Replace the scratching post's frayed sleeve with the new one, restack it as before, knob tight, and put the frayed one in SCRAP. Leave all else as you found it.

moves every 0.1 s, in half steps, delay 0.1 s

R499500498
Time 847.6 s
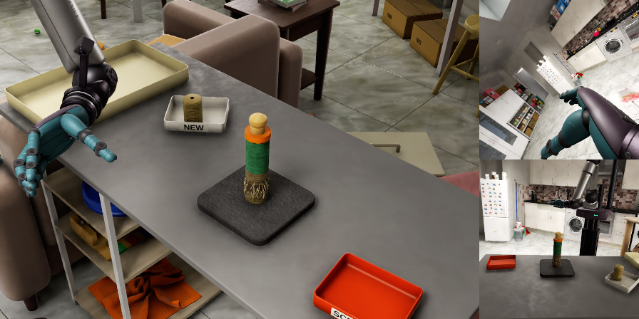C537 R441628411552515416415494447096t515488623i521606624m504606625r487607622l472604602e406545481

hold
Ri501500500r500489501l500498501
Ri502500500m501500500r500458494l502476507
Ri502500500m502500500r502437467l506446496
Rm502500500r503450448l507439468
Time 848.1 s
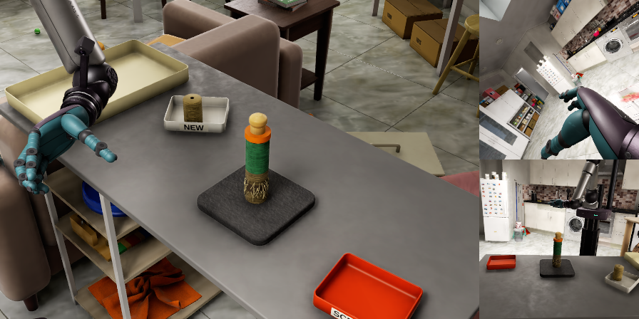C537 R441628411552515416415494447096t515488623i523605624m505606625r488562613l474576609e406545481

Rl505462455
Rl501489465
Rl500500486
Rr500501495l501500495
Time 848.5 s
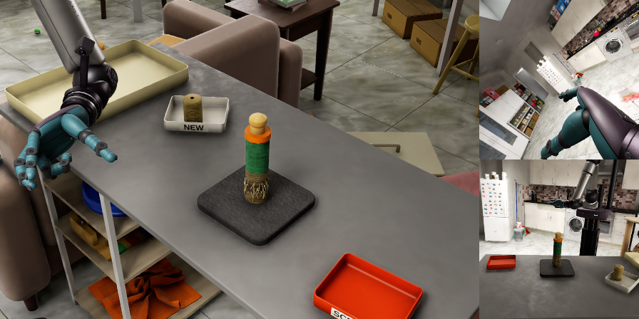C537 R441628411552515416415494447096t515488623i523606624m506606625r490540571l478538564e406545481

Rl501501497 B502496500
Rl500501497 B507484500
Rr500500499l500501499 B514469500
B520456500
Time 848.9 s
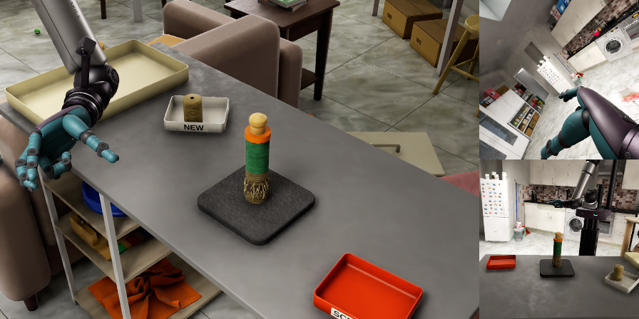C537 R443628409552515416416494447096t515488623i523606624m506606625r490541566l479539560e408545480

B523449499
B523449499
R496498502 B520456500
B515469500
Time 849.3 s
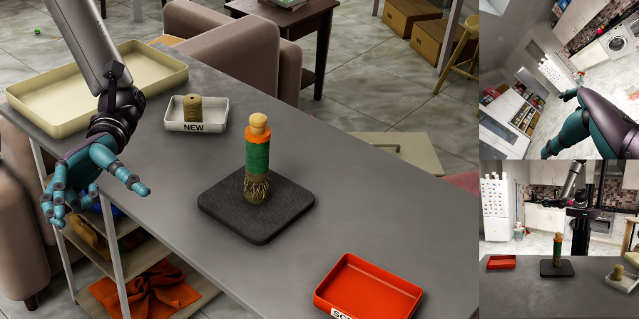C537 R458629390552515416415494447096t515488623i523606624m506606625r490540566l479539560e421545463

B507484500
hold
hold
hold
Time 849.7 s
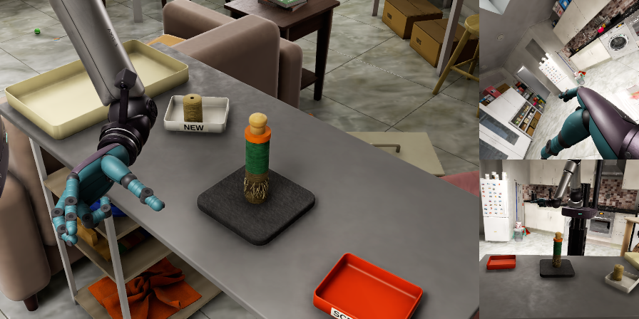C537 R461628385552515416415494447096t515488623i523606624m506606625r490540566l479539560e427545455

hold
hold
hold
hold
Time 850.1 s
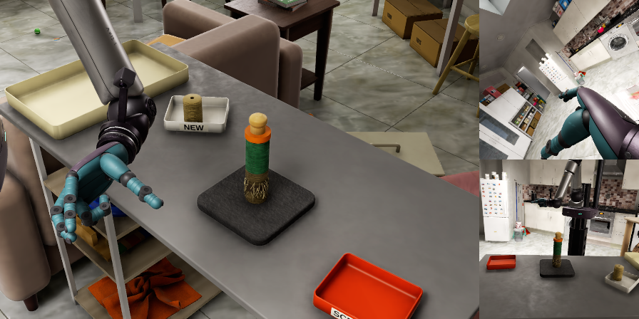C537 R461628385552515416415494447096t515488623i523606624m506606625r490540566l479539560e427545456

hold
hold
R499504498
R499514498e500514500
R499528498e500528500
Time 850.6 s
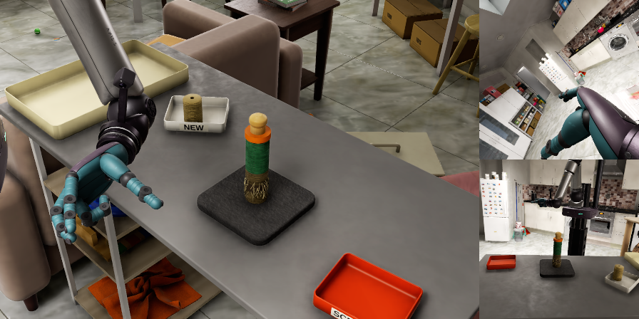C537 R461628385552515416415494447096t515488623i523606624m506606625r490540566l479539560e427545456

R497542499e499544498
R497556499e503556501
R496566497e508566503
R498570496e509568504
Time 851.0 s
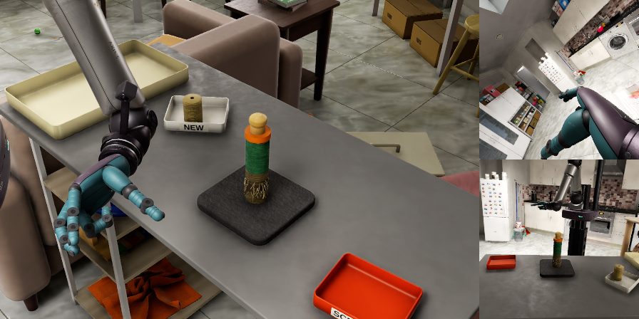C537 R461635385552515416415494447096t515488623i523606624m506606625r490540566l479539560e427550456

R499566498e505566502
R499562498e503562501
R497560499e500560500
R497560499e500560500
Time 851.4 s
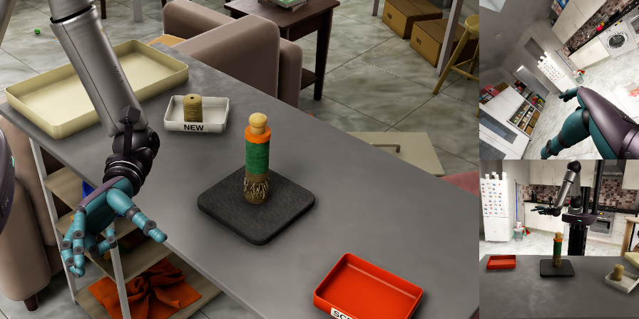C537 R461645385552515416415494447096t515488623i523606624m506606625r490540566l479539560e428561456

R497560499e500560500
R499558498e500560500
R499558498e500558500
R498556496e497558499
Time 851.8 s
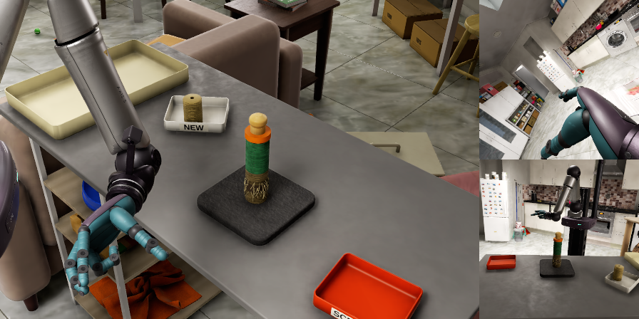C537 R461655385552515416415494447096t515488623i523606624m506606625r490540566l479539560e428570456

R497558499e498560501
R497558499e498560501
R497560499e500560500
R499554498e496556497
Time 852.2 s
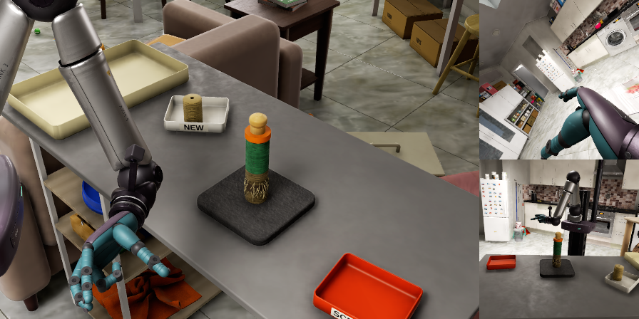C537 R461664385552515416415494447096t515488623i523606624m506606625r490540566l479539560e428579456

R499544498e490550494
R499530498e489534496
hold
hold
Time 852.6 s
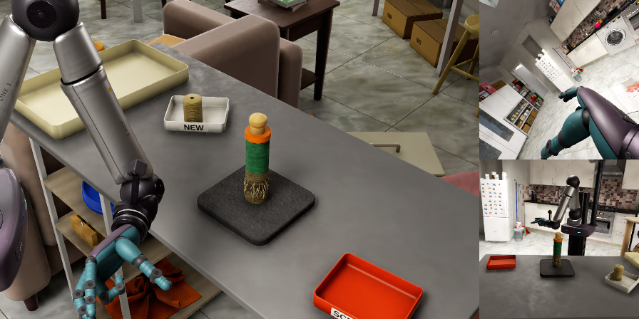C537 R461670385552515416415494447096t515488623i523606624m506606625r490540566l479539560e427586456

hold
hold
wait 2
R501496502502506495500t500511501i500485501m500488500
R504492507505514488500
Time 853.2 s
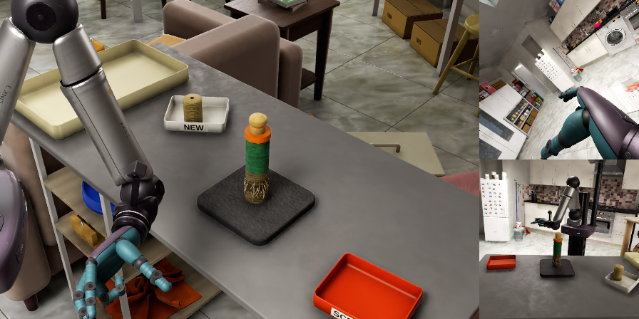C537 R461671385552515416415494447096t515488623i523606624m506606625r490540566l479539560e427587456

R508486516510522479500t500514501i501488500m500488500
R511482521513530473500t500512500m500488500
R512478525515536468500t500505500i500495500m500495500
R513478527517538467500t500505500i500495500m500495500
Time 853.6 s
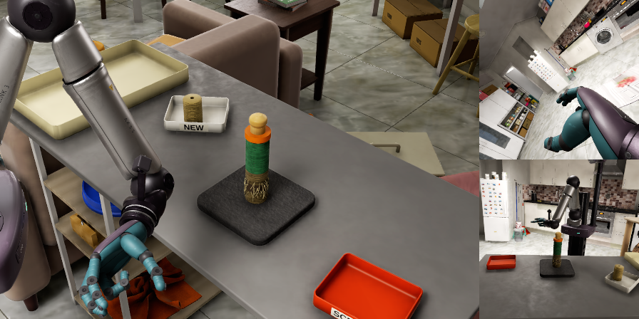C537 R462669387545514412411503455072t515503625i524590625m506591625r490540566l479539560e426586455

R514478529516540465500t500505500i500497500l500500499
R516478528516540465500t501518499i499493500m500491499r500500497l500500498
R516478528516540465500t500505500i500496500m500497500r500500499l500500499
R517478530516538465500t500496500i500501500m500501500r500500501l500500501
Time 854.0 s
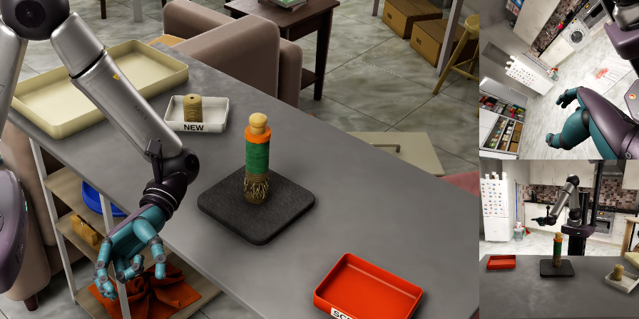C537 R464666391529515405406523475057t515513624i524584625m506584625r490540566l479539559e424585453

R521474538519538466500l500500501
R525470550524538468500m500502500r500500501
R530466561527536469500
R532464569528536471500
